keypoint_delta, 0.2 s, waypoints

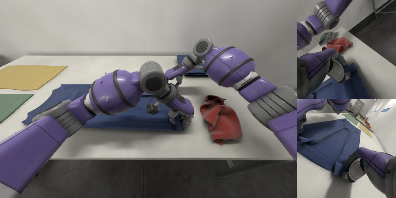R 118 342 405, 0 100 0, -100 0 3, 13, tips 16 37 122, 21 62 123, 4 67 124, -13 64 122. L 114 343 207, 0 100 0, -100 0 3, 12, tips 16 -38 121, 21 -63 124, 4 -66 124, -12 -65 122. Base. Head 0 46. Camera 1160, 0 72 70, 100 0 0

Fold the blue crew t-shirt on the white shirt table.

R498502500487500500512500499t500506498i500497500m500496499r500498500 L498501500511500500487500500t500495499i500504499m500503500r500503500 B500500500 E499500
